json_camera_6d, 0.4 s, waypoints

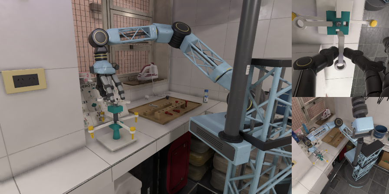R -200 -6 850, 9 98 19, 71 7 -70, 5, tips 0 -14 176, 30 95 176, 0 14 178, -30 98 176. Base. Camera 503, 1 -96 -27
{"arm": {"position": [-0.200, -0.006, 0.850], "rotation": [0.698, -0.200, 0.688, 0.711, 0.074, -0.700], "gripper": 0.005, "thumb": [0.000, -0.014, 0.176], "index": [0.030, 0.095, 0.176], "middle": [0.000, 0.014, 0.178], "ring": [-0.030, 0.098, 0.176]}, "base": [0.000, 0.000, 0.000]}

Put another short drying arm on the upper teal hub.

{"arm": {"position": [-0.202, 0.008, 0.853], "rotation": [0.696, -0.193, 0.691, 0.713, 0.076, -0.697], "gripper": 0.000, "thumb": [0.000, 0.002, 0.169], "index": [0.030, 0.094, 0.176], "middle": [0.000, -0.011, 0.166], "ring": [-0.030, 0.098, 0.176]}, "base": [0.000, 0.000, 0.001]}
